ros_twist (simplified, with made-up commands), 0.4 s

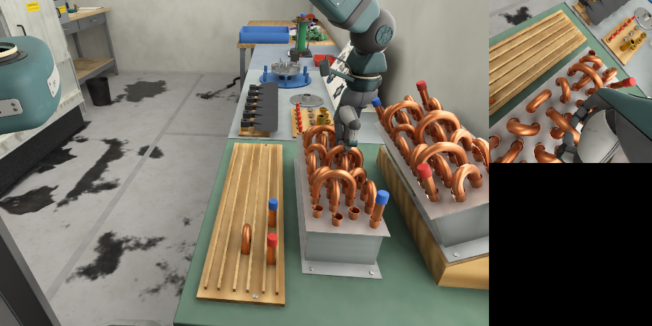R 642 -179 132, -29 -53 -80, 39 70 -60, 2, tips 18 34 105, 19 57 107, 7 44 63. Base. Camera 194 -583 468, 39 75 -53, 89 -46 -1

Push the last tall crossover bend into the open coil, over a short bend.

twist: {linear: {x: 0.000, y: 0.000, z: -0.024}, angular: {x: 0.00, y: 0.00, z: 0.00}}
gripper: {position: 0.000}
thumb: {thumb_x: 0.000, thumb_y: 0.000, thumb_z: 0.000}
index: {index_x: 0.000, index_y: 0.000, index_z: 0.000}
middle: {middle_x: 0.000, middle_y: 0.000, middle_z: 0.000}
cmd_vel: {linear: {x: 0.000, y: 0.000}, angular: {z: 0.000}}
